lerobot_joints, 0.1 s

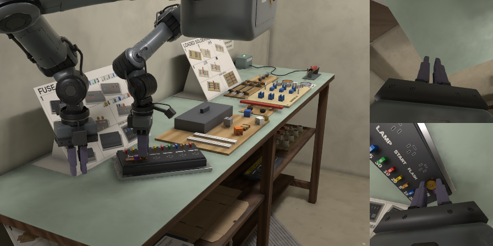R joints 54 23 -101 104 -74 -38 152, 282 -74 75, 1 -1 -100, -30 95 -1, 25. L joints 83 54 -123 125 -58 -25 -71, 300 260 152, 0 0 -100, -71 -71 0, 14. Torso joints 630. Base. Camera -324 1191 649, 33 -89 -33, -94 -35 1
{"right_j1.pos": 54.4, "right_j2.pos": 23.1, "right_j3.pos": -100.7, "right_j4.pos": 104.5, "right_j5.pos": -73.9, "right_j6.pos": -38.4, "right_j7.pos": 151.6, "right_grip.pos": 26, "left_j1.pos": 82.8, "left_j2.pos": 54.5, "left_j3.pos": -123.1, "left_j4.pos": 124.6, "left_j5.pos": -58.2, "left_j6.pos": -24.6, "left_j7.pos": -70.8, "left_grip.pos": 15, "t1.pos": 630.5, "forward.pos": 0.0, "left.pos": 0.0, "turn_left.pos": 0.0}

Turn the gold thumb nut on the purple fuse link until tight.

{"right_j1.pos": 53.7, "right_j2.pos": 23.2, "right_j3.pos": -100.0, "right_j4.pos": 104.4, "right_j5.pos": -74.1, "right_j6.pos": -39.3, "right_j7.pos": 160.9, "right_grip.pos": 0, "left_j1.pos": 82.8, "left_j2.pos": 54.5, "left_j3.pos": -123.1, "left_j4.pos": 124.5, "left_j5.pos": -58.2, "left_j6.pos": -24.6, "left_j7.pos": -70.9, "left_grip.pos": 15, "t1.pos": 631.0, "forward.pos": 0.0, "left.pos": -0.2, "turn_left.pos": 0.0}
